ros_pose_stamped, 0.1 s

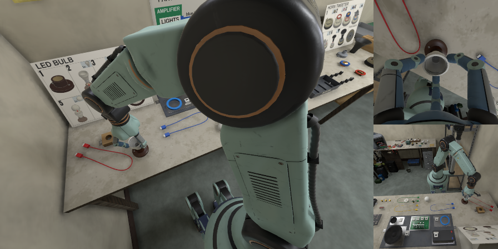R 370 273 85, 0 0 -100, 14 -99 -1, 50, tips 0 -33 146, 28 17 146, -29 17 147. Base. Head -23 56. Camera 49 182 587, 52 -22 -83, -39 -92 0
pose: {position: {x: 0.3703, y: 0.2730, z: 0.0848}, orientation: {x: -0.997, y: -0.071, z: 0.002, w: 0.002}}
gripper: {position: 0.0501}
thumb: {thumb_x: 0.0000, thumb_y: -0.0328, thumb_z: 0.1461}
index: {index_x: 0.0284, index_y: 0.0169, index_z: 0.1463}
middle: {middle_x: -0.0286, middle_y: 0.0171, middle_z: 0.1467}
base: {forward: 0.0000, left: 0.0000, turn_left: 0.000}
head: {pan: -0.401, tilt: 0.971}

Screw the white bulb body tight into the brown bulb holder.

pose: {position: {x: 0.3699, y: 0.2731, z: 0.0852}, orientation: {x: -1.000, y: 0.025, z: 0.002, w: -0.002}}
gripper: {position: 0.0354}
thumb: {thumb_x: 0.0000, thumb_y: -0.0225, thumb_z: 0.1429}
index: {index_x: 0.0141, index_y: 0.0096, index_z: 0.1414}
middle: {middle_x: -0.0145, middle_y: 0.0081, middle_z: 0.1418}
head: {pan: -0.400, tilt: 0.971}
